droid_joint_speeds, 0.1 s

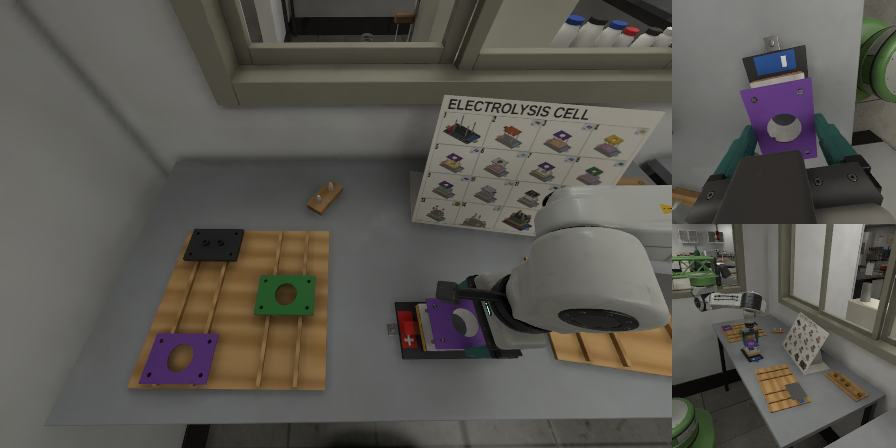R joints 64 101 -117 136 -102 64 -20, 582 -32 100, 0 0 -100, -100 -4 0, 83. Torso joints 474. Base. Camera 511 197 530, 52 2 -85, 3 -100 0

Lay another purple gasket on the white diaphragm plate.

[-0.03, -0.07, -0.07, -0.01, -0.10, 0.00, 0.06, 0.22, 0.000, 0.000, 0.000, 0.00]
